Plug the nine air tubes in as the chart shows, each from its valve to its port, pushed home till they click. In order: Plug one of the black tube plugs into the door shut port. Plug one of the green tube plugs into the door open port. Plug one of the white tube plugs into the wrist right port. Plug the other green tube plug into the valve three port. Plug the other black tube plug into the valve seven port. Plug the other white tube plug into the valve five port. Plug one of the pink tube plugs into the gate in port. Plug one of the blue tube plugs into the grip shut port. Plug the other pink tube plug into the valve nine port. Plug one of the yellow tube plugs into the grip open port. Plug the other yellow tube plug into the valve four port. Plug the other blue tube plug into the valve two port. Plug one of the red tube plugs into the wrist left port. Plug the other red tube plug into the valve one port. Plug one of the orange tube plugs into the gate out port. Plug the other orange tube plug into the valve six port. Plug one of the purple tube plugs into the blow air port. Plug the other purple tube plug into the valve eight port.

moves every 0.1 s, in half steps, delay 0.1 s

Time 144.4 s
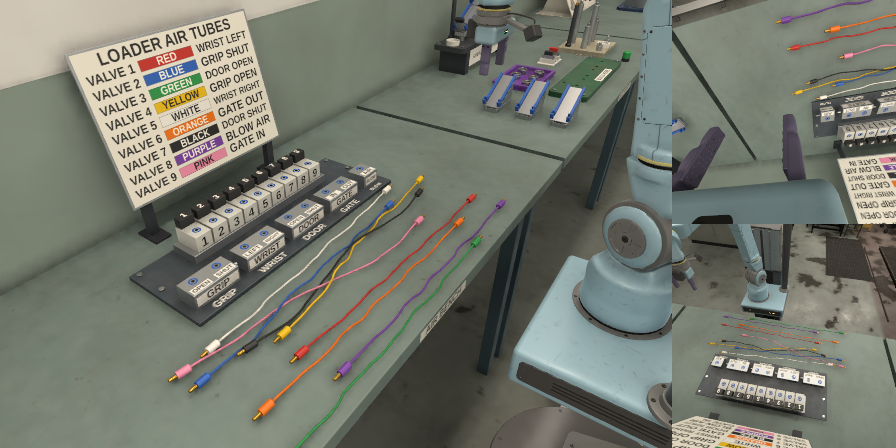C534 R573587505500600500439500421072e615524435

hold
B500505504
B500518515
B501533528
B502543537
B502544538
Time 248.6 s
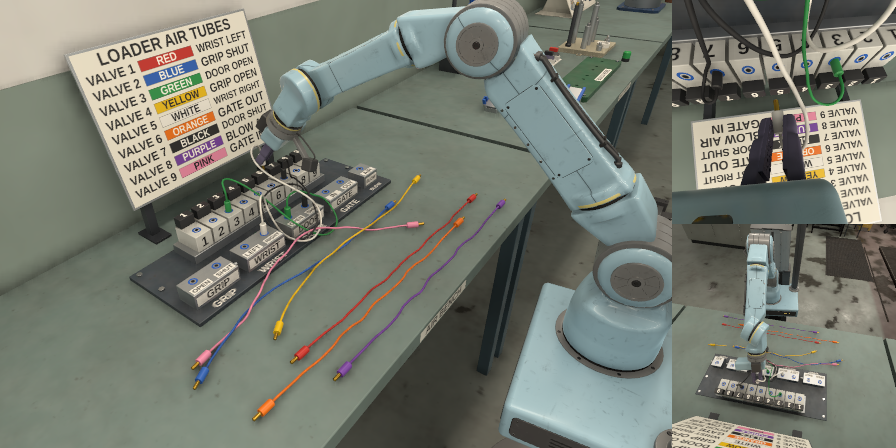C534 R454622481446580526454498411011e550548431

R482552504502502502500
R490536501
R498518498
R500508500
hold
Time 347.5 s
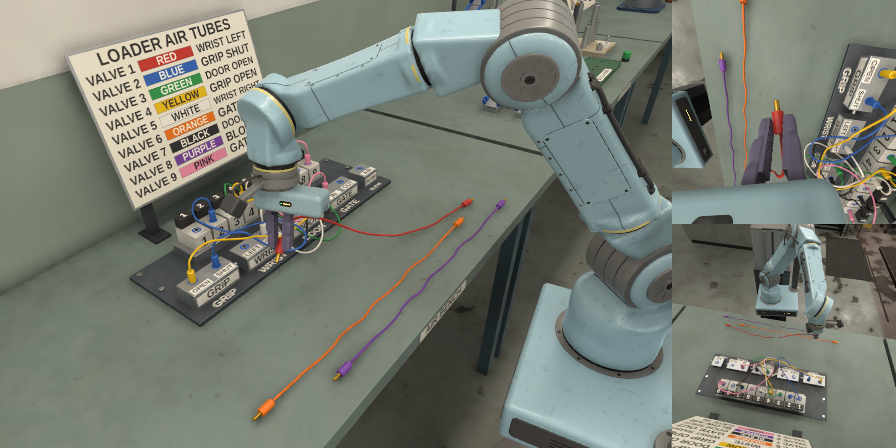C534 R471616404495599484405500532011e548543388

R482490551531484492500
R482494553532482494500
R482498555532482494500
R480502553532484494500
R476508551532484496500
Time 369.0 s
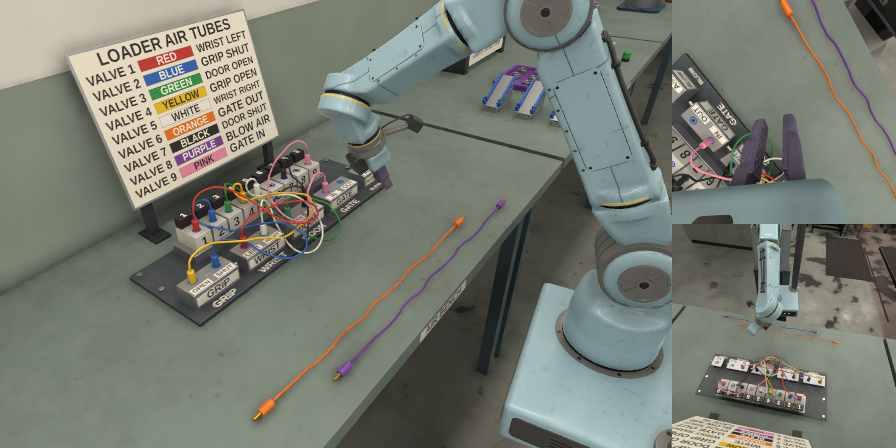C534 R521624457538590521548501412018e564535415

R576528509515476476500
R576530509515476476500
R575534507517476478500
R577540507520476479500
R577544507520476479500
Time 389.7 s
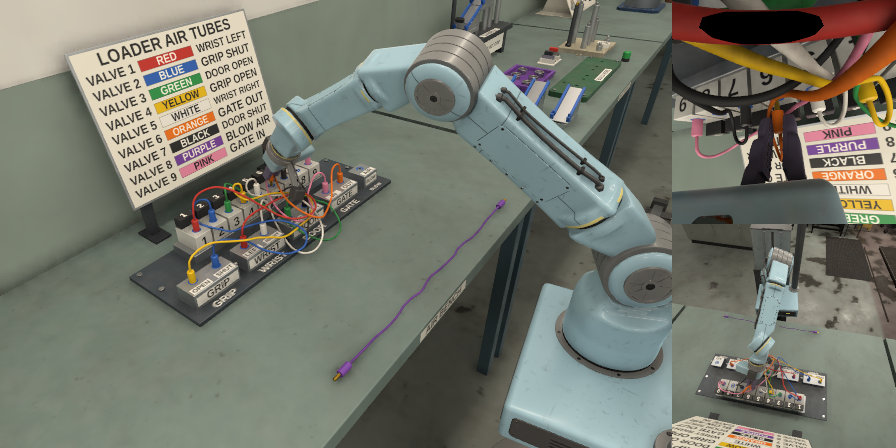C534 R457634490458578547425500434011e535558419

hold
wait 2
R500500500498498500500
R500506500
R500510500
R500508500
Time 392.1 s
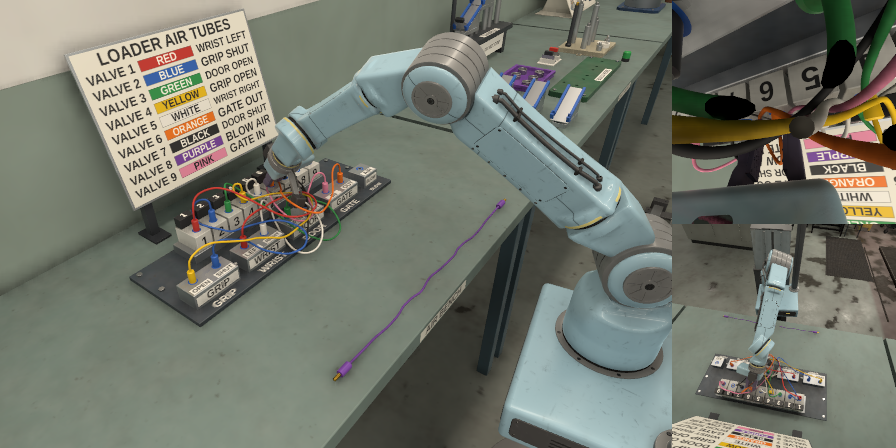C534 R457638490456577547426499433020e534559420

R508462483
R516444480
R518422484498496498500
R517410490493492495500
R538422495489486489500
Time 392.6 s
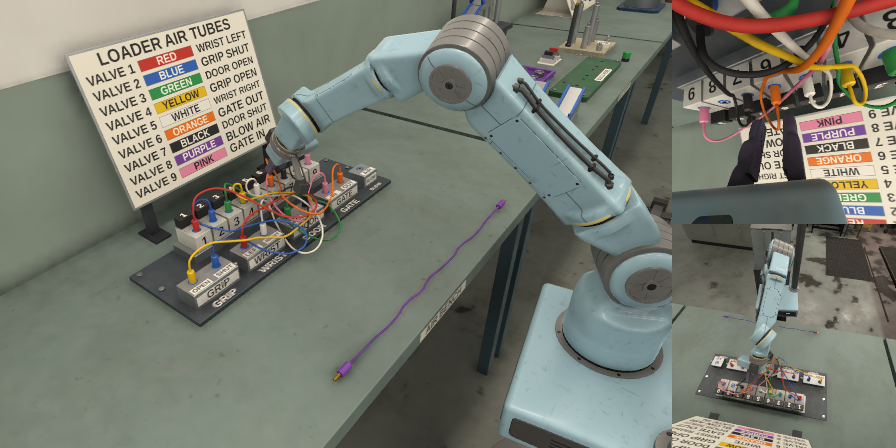C534 R459629486456577547426499433020e540552416

R560444495484478484500
R574466495484474482500
R578484495483474480500
R580494494483474478500
R576500495485474478500
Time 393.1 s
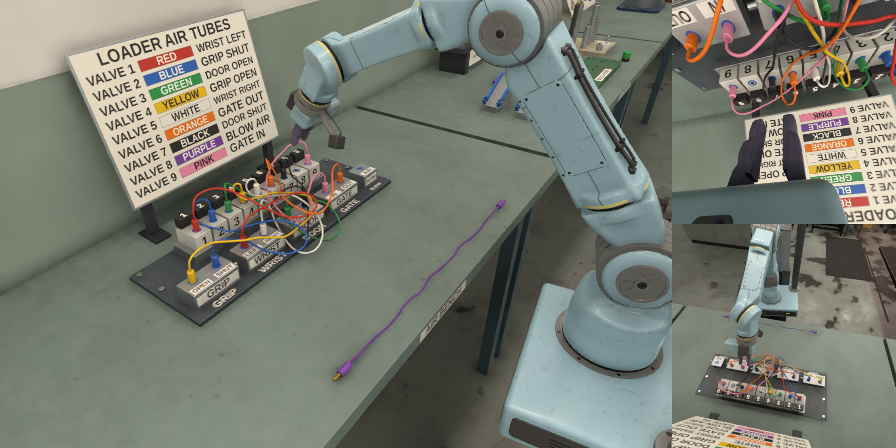C534 R476612484461588527441499420020e557540423

R576504495485474478500
R574506495487474475500
R572508495489474475500
R570510496489474475500
R568510498491476475500
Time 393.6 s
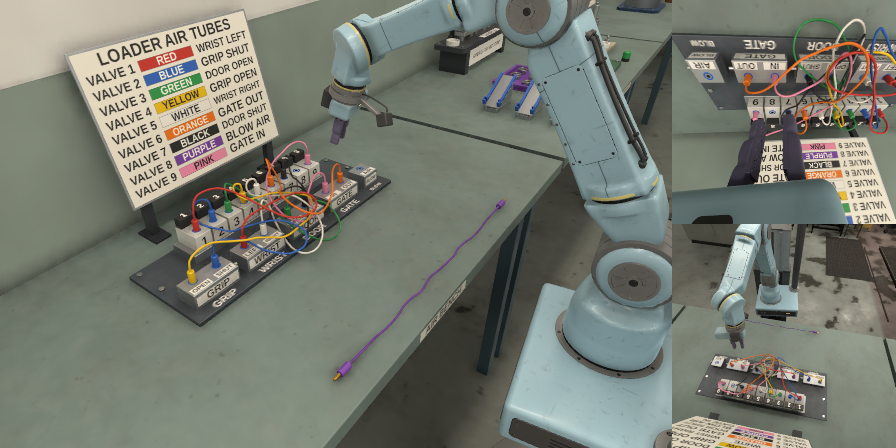C534 R496612483478597509462499408020e567537427

R568512498491476475500
R566512494493474475500
R566514496495474474500
R564512496497476474500
R566514496497476472500
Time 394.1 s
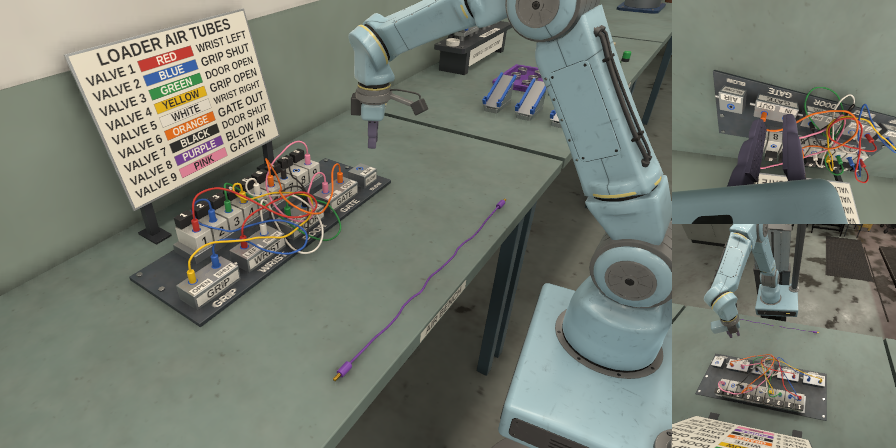C534 R515615482500600499485499401020e570536429

R566516496499474472500
R564516496501474474500
R564516496501476474500
R566518496503476473500
R566520498503474473500
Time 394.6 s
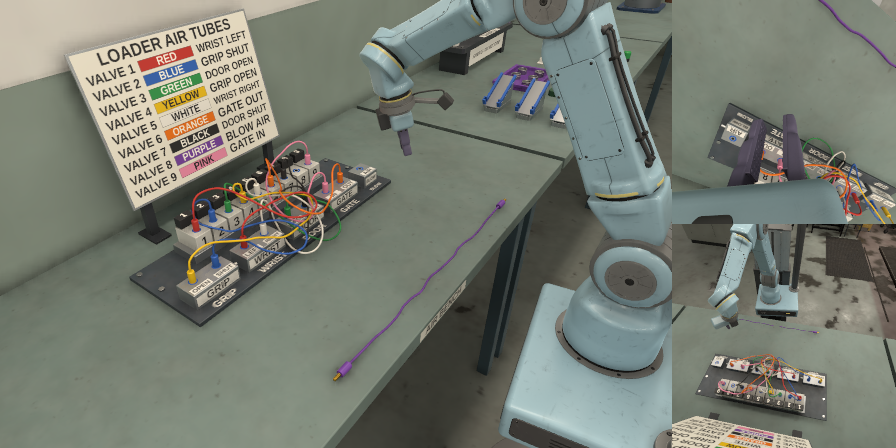C534 R532619481523597501506499400020e572534428

R566520496505474475500
R564522496507476475500
R566522494507476475500
R568524496509474475500
R568526496511474476500
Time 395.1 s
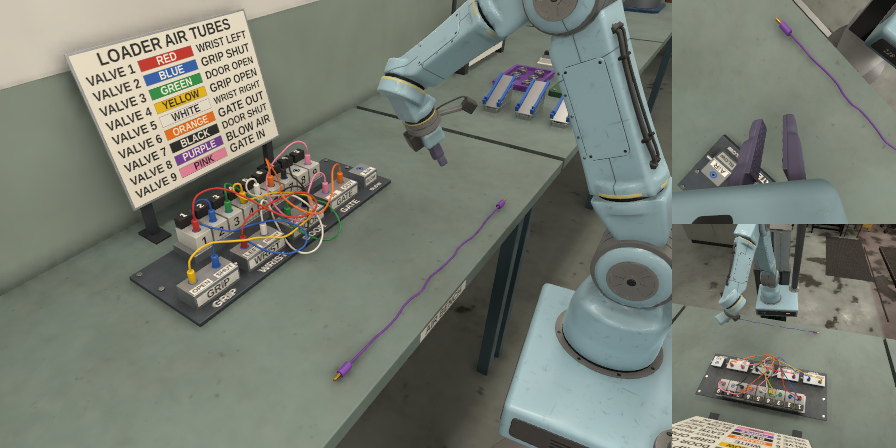C534 R552625480546588515532499405020e574532424

R566528494511476476500
R568532494511476476500
R570538494513474478500
R570542496513476478500e473508495
R560544497514478480500e462516503
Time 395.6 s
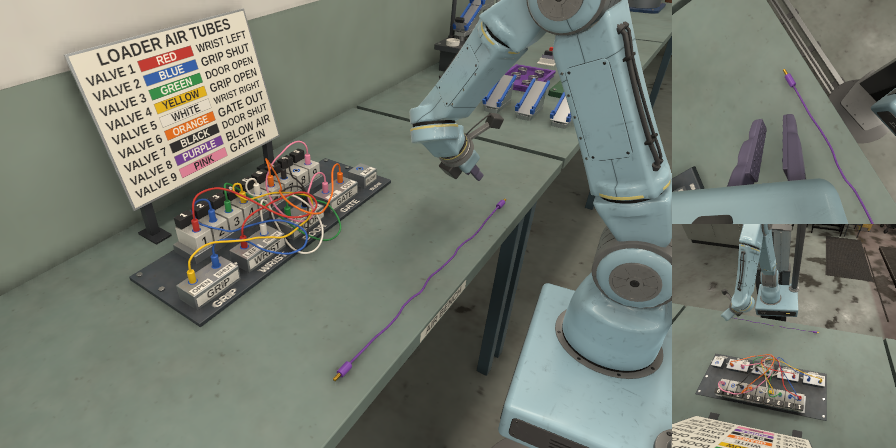C534 R571634479557573537554500416020e574532422

R546542498512482484500e459520511
R532536502507488491500
R517526504503494496500
R509516505
R504508503
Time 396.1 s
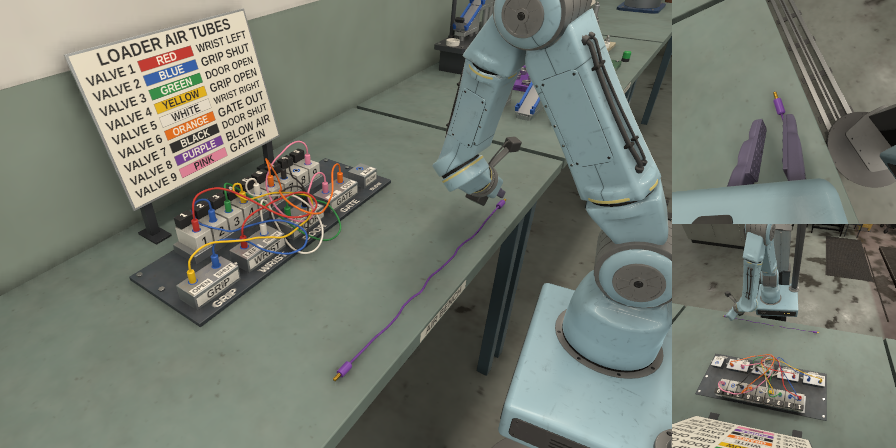C534 R583644479559562551566499425020e564537424

hold
hold
hold
R505508505
R514516514
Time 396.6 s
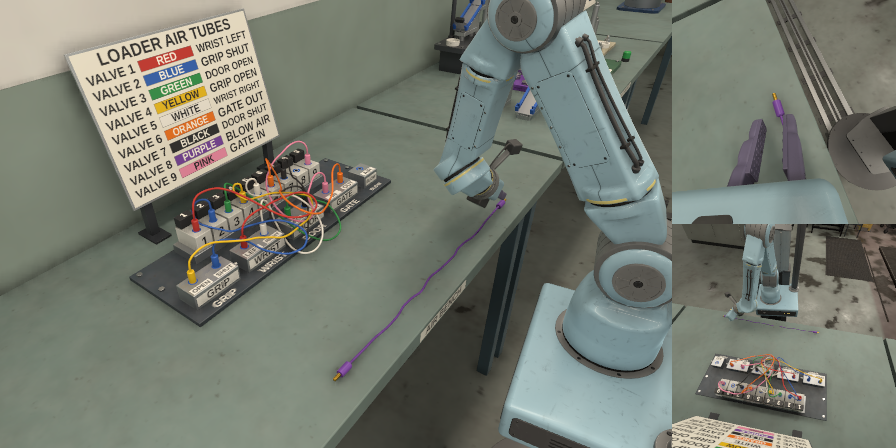C534 R583646480559562551566500425020e563538425

R521526522502500502500
R525536523
R518536518
R509528509
R502518502
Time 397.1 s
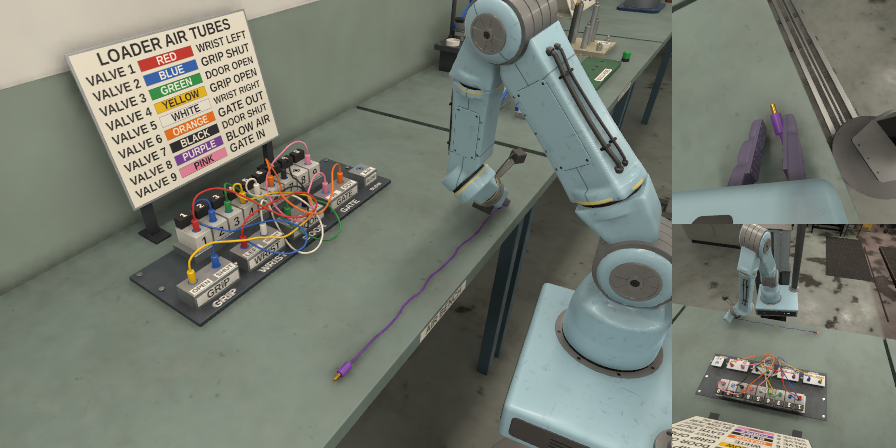C534 R588654485559562552565501424020e558544433

R500510500
R500504500
R500502500
hold
R500502500500500500479
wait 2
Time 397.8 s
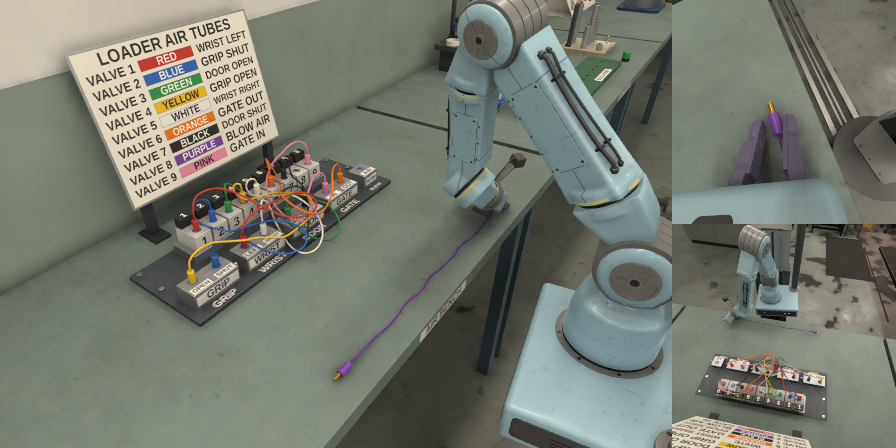C534 R589656485559562552566501424020e556546435

hold
hold
hold
hold
hold
R498488500
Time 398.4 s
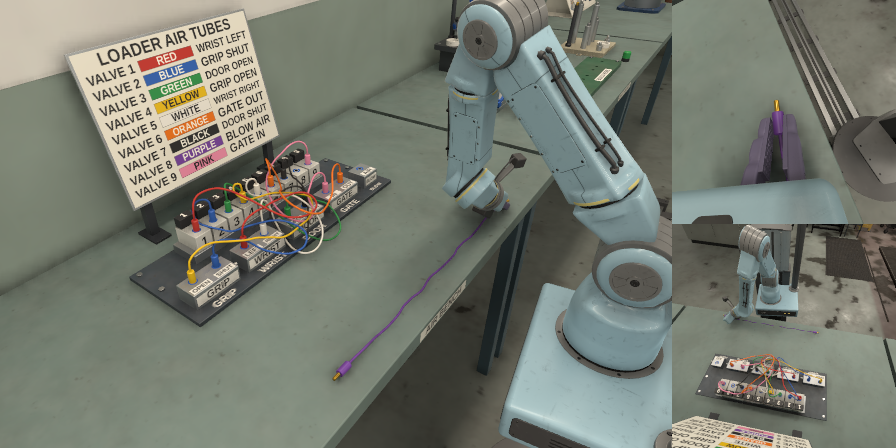C534 R589656485559562552566501424011e556546435

R496472500498502502500
R492452501493504509500
R484438504488508516500
R477426507483512522500
R471422510479514527500
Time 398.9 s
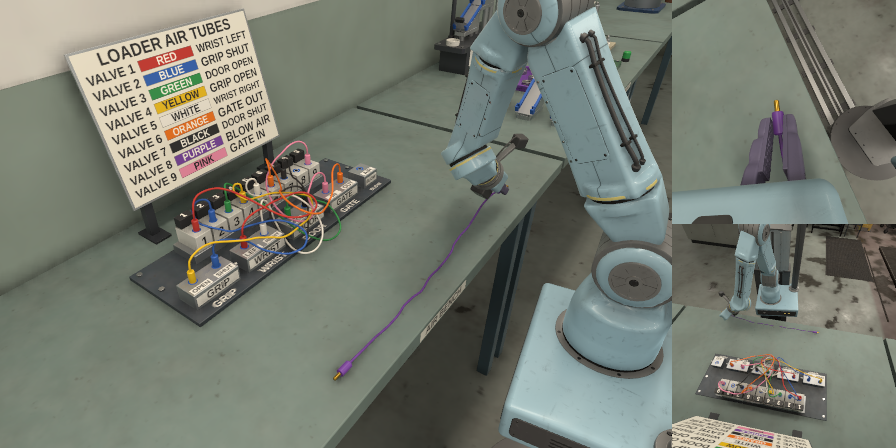C534 R586644486555570545562501422011e567537429

R465424510479514529500
R459430511479514529500
R453438514479512529500
R450444516482512530500
R444454519482514530500
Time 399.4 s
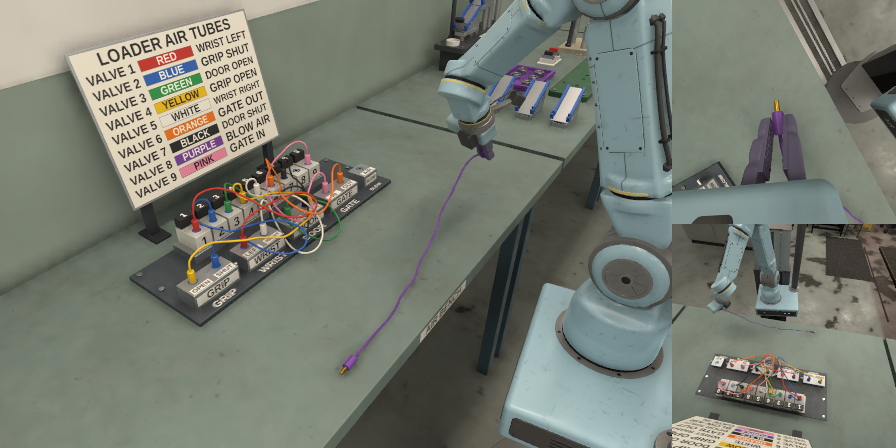C534 R575624489538589524552501415011e587528421

R440462519482514530500
R438470520484514530500
R434476520486514532500
R432482522486514532500
R434488522486512532500
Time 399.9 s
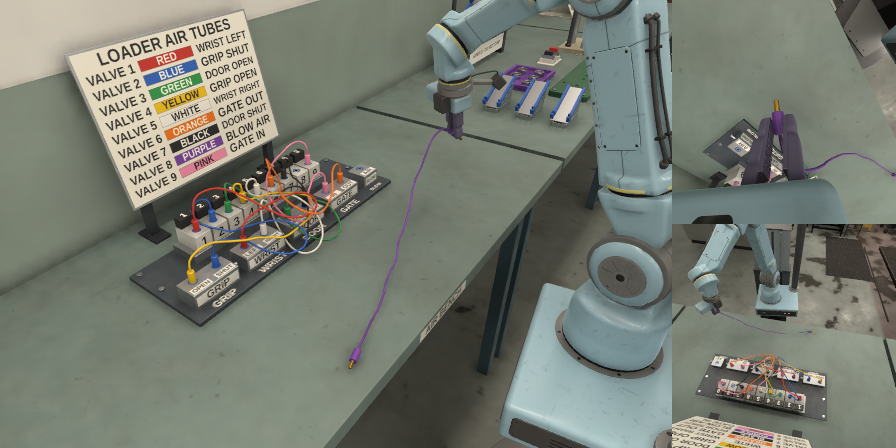C534 R557615494512599506540501408011e588529426

R432492522488512534500
R430498523490514533500
R430502525490514531500
R429506527490514533500
R429512529490514533500
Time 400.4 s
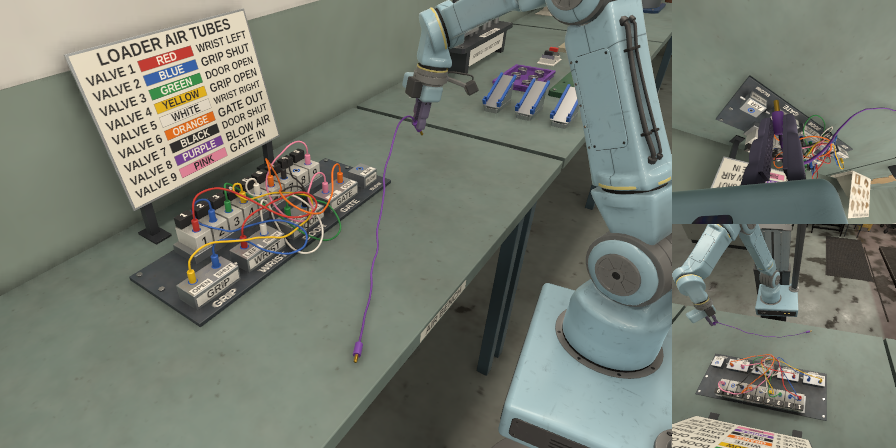C534 R538613500481598495529501404011e585533435

R429516529492514533500
R427526533492514535500
R432536536494514535500
R436552540494514535500
R442564539496514533500
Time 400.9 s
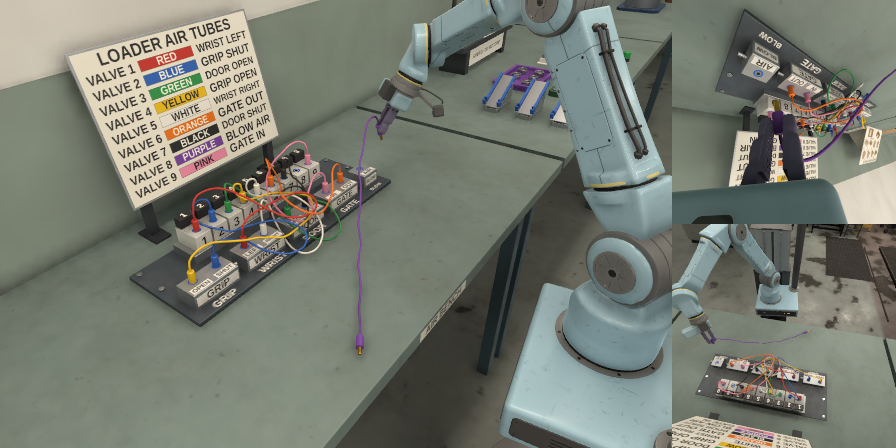C534 R518620509450586492516501401011e582540447

R455570532496510521500
R470568522499504508500
R483558512
R495542507
R498522500
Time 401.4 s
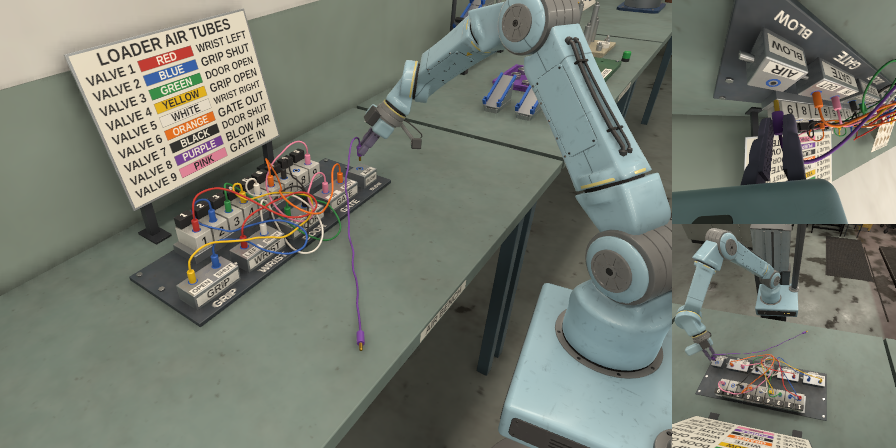C534 R509636516439579494511500401011e579551461

R500510500
hold
R500502500
hold
hold
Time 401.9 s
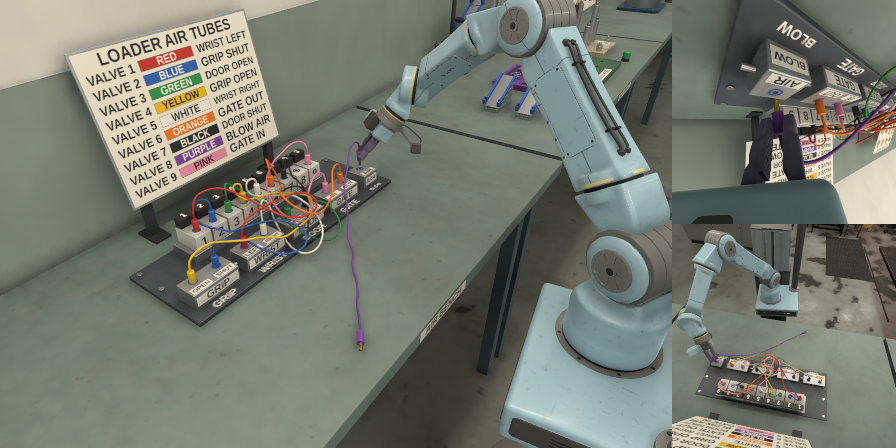C534 R509638516439579494511500401011e579552462

hold
R502504500498500502500
R502508500497500504500
R502512500
R500516498
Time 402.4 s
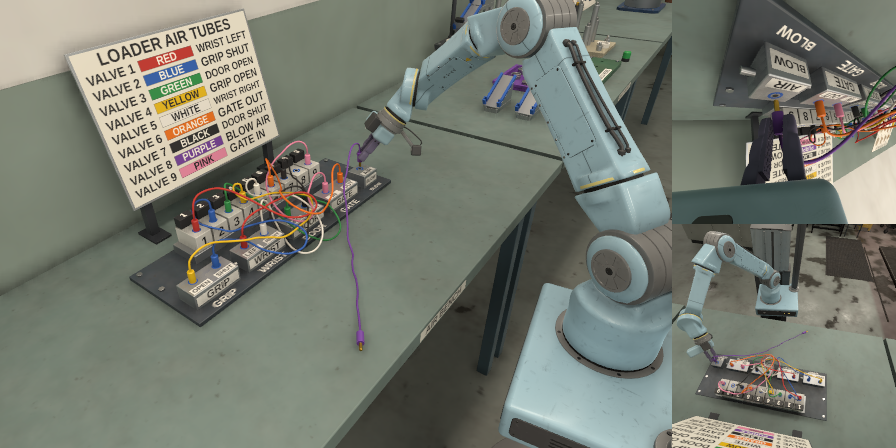C534 R509639516437578493511499401011e579553463

R500520500
R500524502
R502532500
R502532500
R500530500
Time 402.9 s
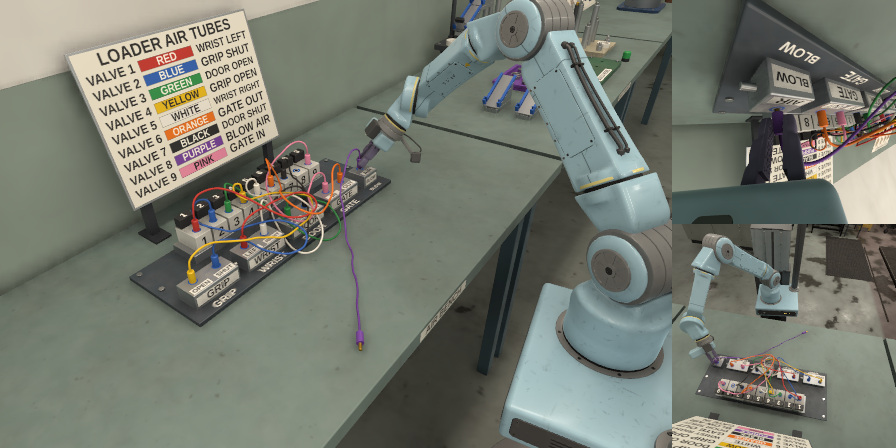C534 R509643516436577493511500401011e580555465

hold
hold
hold
R502512500498500498500
R502506500498502500510
R502504500500502500507
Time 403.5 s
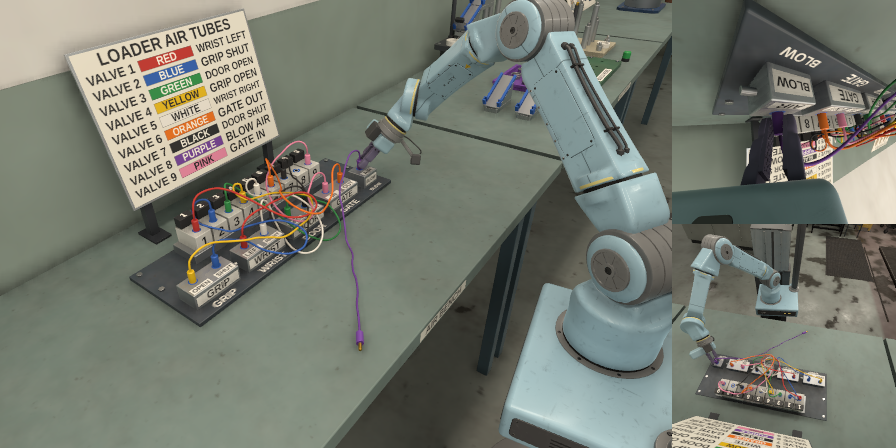C534 R509644516435576493511500401011e580555466

hold
hold
R500498500
R504490498
R512480497
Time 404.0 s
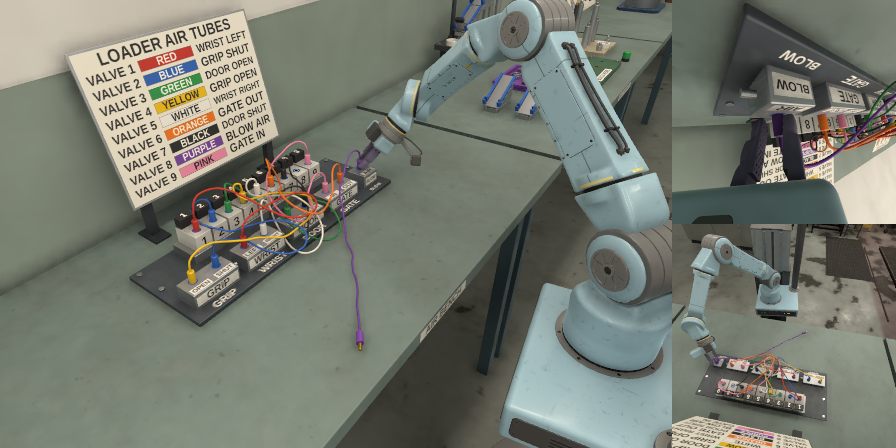C534 R509644516436576493510500400018e581555466

R520462498
R524442501
R522420499
R514406496500500498500
R502406482499508492500
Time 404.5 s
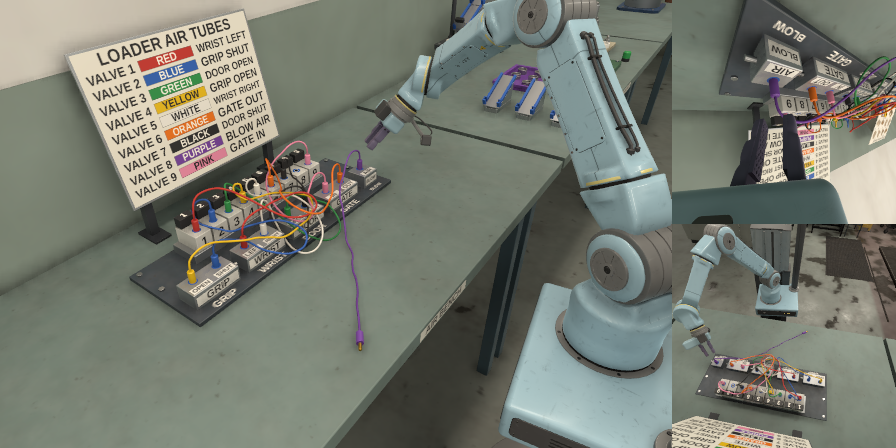C534 R515629515436576494510500400018e585548460

R496418464500516484500
R491438445501522478500
R490456433499526474500
R489470429497526474500
R491478427497526474500
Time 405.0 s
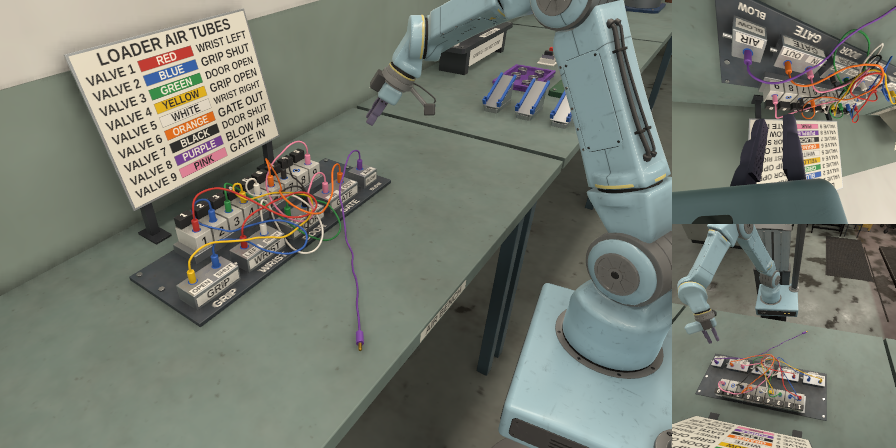C534 R513610502450586504491499400018e582536440

R491486427497526474500
R489492429495526474500
R489498429493526475500
R490500431491528473500
R488502431491528475500
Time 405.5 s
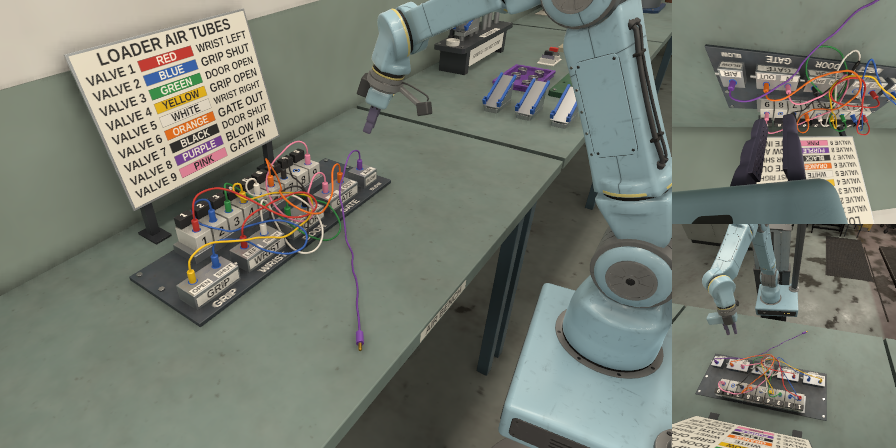C534 R511607482473596509466500406018e578530423

R488504435489526475500
R490506435487526475500
R490510435487526477500e469508478
R490512435485524480500
R490512437483524480500
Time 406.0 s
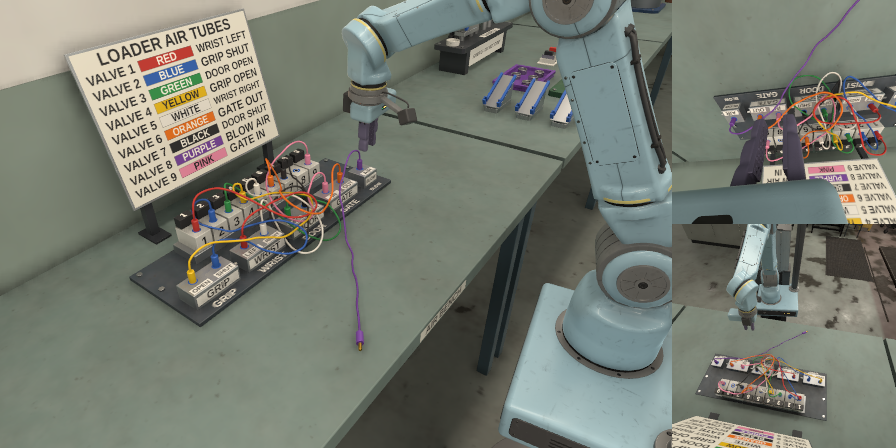C534 R508608464497600503443500418018e572531415

R491512439483526480500
R490514437483526480500
R490516437482526482500
R491516441480526482500
R491518439478526485500
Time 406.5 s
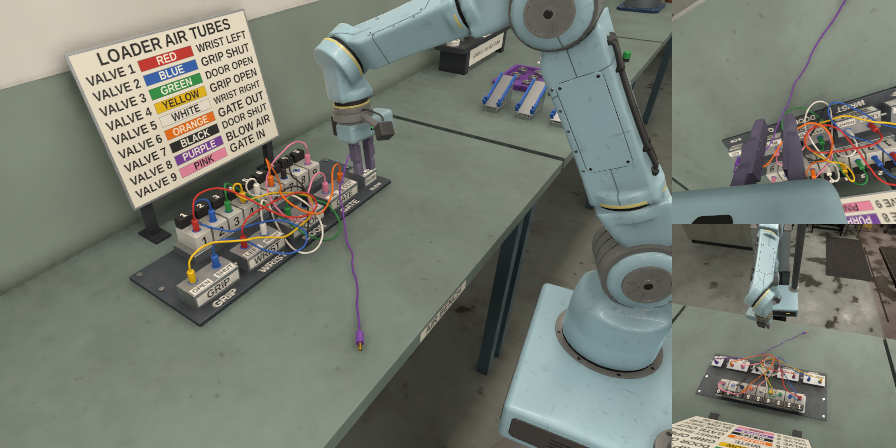C534 R506612446513598485424500434018e565534412

R489522439480526486500
R493522438478526487500
R491524441476526487500
R491526441476524489500
R491530439476524489500
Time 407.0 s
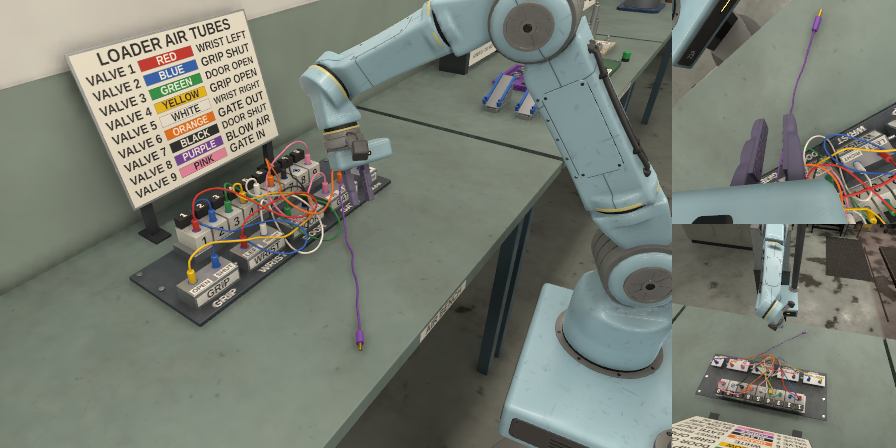C534 R503618430519590461410500456018e559537412

R491532441477526491500
R491536443477526493500
R491540441475526495500
R489544441475528495500
R491550443475526495500
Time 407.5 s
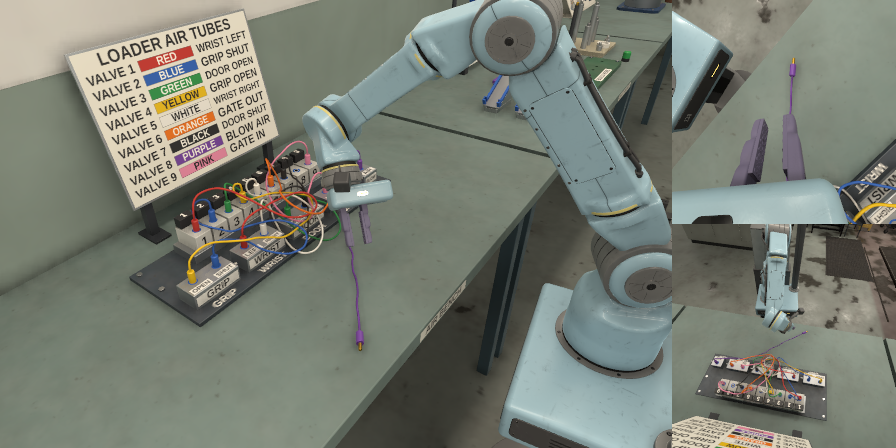C534 R501628413514577438402500479018e553540412

R491554443475526497500
R492554453478522499500
R495550462482518500500
R499540474490512501500e475518497
R502528482494506501500
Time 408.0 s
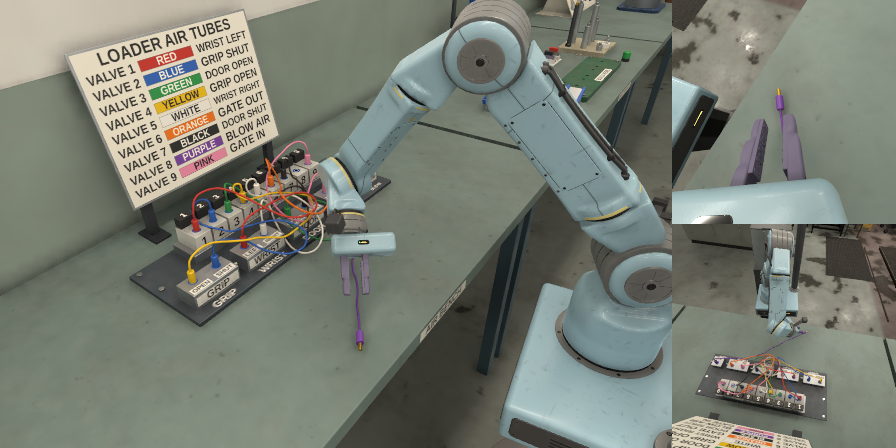C534 R499642399501563422400501500018e545546413

R501516492
R502510500
hold
hold
hold
R501506490
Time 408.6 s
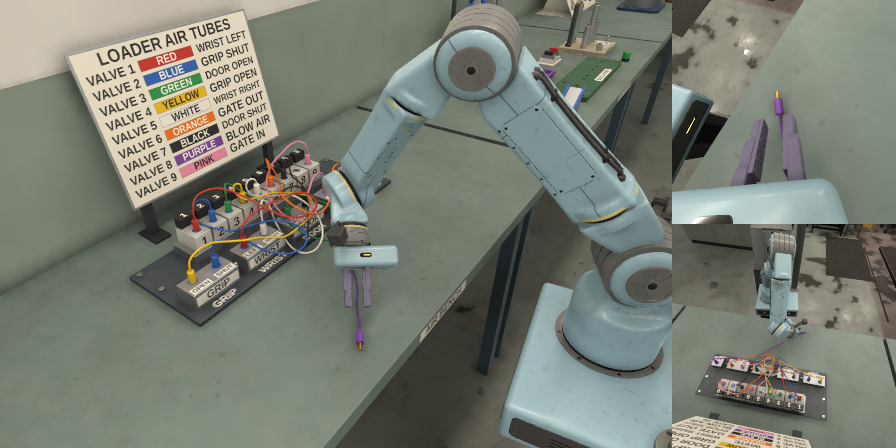C534 R500646398500562421400501501018e542549413

R502514480
R502526469
R502534466500500502500
R501534474
R501526488
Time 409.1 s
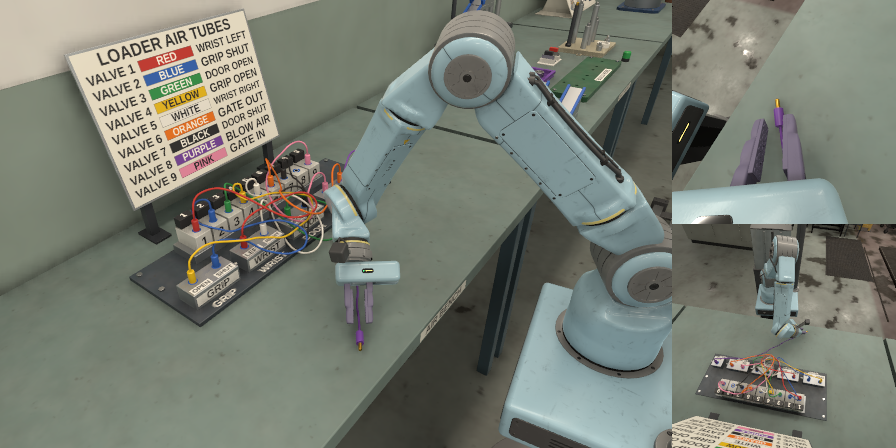C534 R500650393499562421400501501018e540551410

R500518496
R500512500
hold
R500502500
R500500500500500500481
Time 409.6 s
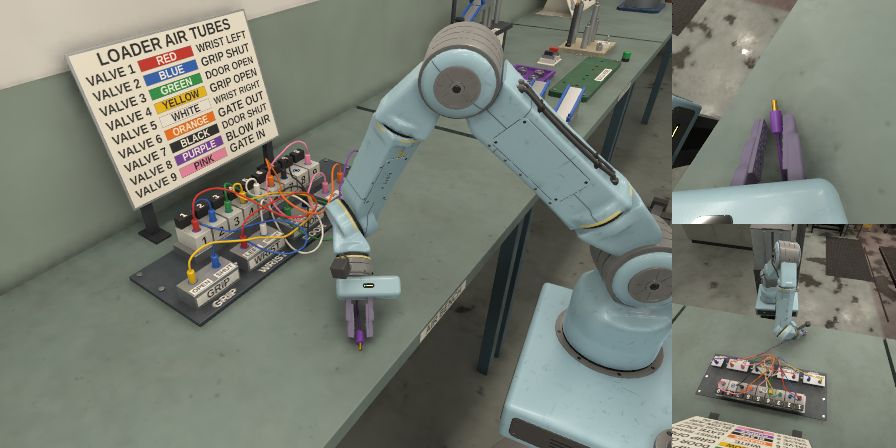C534 R500656390499562421400500501018e537553410

hold
hold
hold
hold
hold
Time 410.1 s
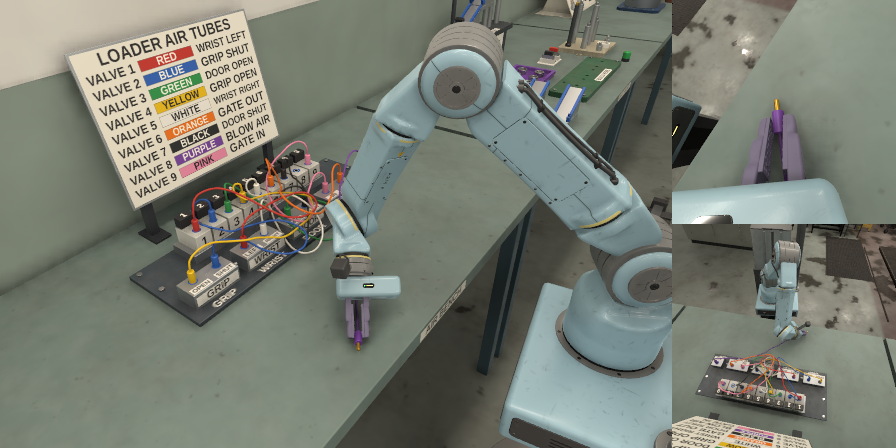C534 R500656390499562421400500501011e537553410

R498486500
R498470504502500500500
R497452510510496501500
R496436519516492500500
R494422531522490499500
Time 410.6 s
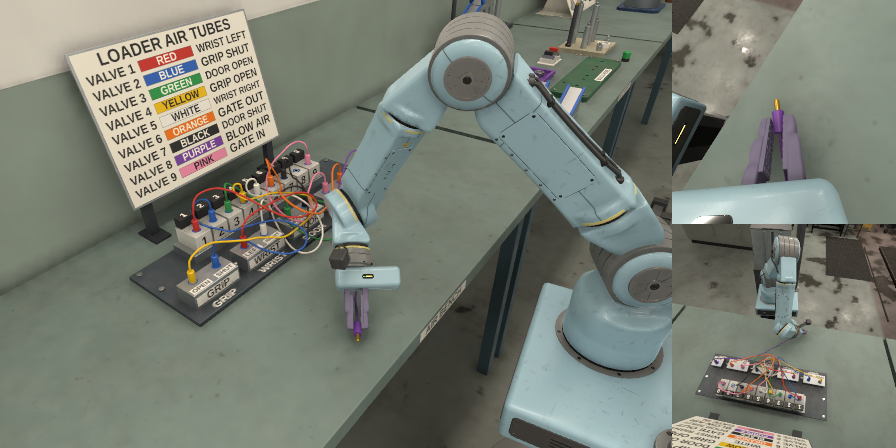C534 R500650391500564423400500500011e541549409

R491416541526488501500
R488414550531484502500
R487416558532484502500
R486424566533484504500
R484434570533484504500
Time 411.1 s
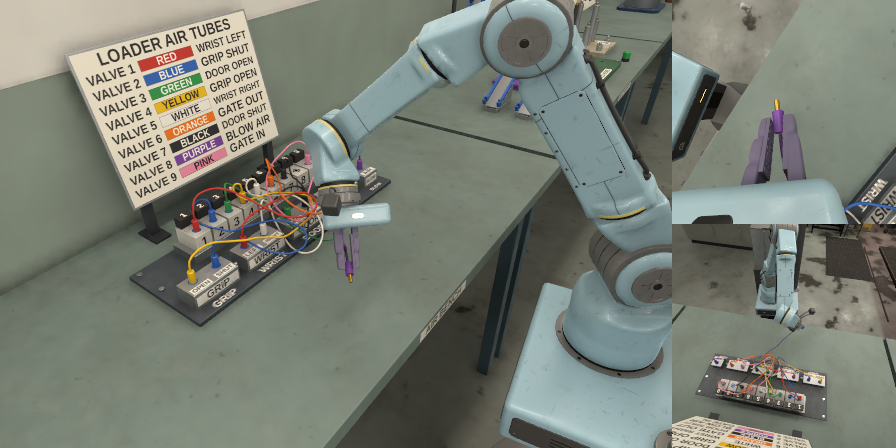C534 R497627404507582443401500488011e555538404

R481446575531486504500
R480454581531486506500
R482464583531484508500
R482474585533484508500
R479480589533484510500e490508501
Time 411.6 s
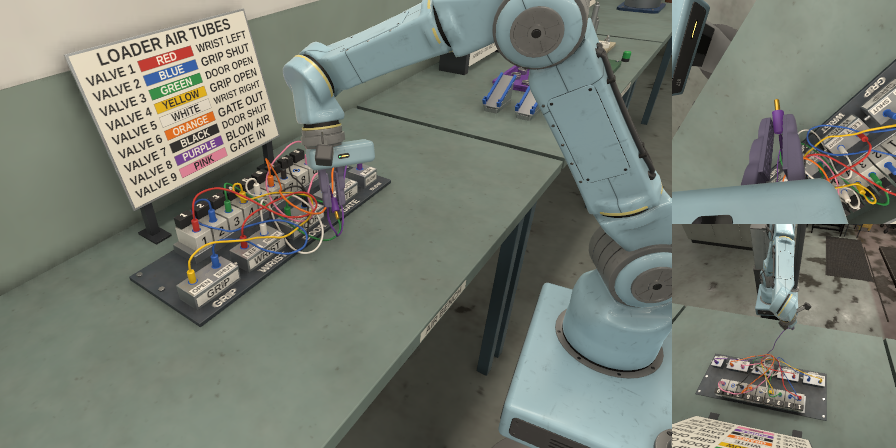C534 R492611425508595471404500473011e558536405

R479486589532484512500
R479490589532484512500
R481492589532486512500
R479496591530486515500
R479500591530484515500
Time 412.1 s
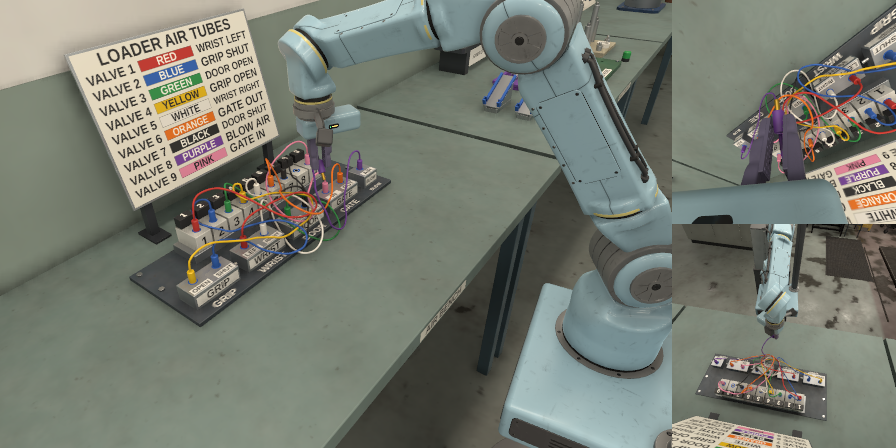C534 R486607450499600502409500459011e555538407

R477504595530484516500
R477506593530484516500
R476510598530484518500
R476518598528486519500
R474526600526486519500
